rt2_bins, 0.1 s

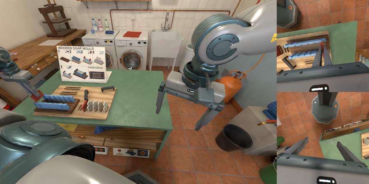R 362 13 1118, 0 0 -100, 0 100 0, 128. L 211 828 976, 0 0 -100, -41 91 0, 9. Camera 125 43 1437, 63 34 -70, 47 -88 0

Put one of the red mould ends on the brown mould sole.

0 128 128 128 128 128 128 0 128 128 126 128 128 128 255
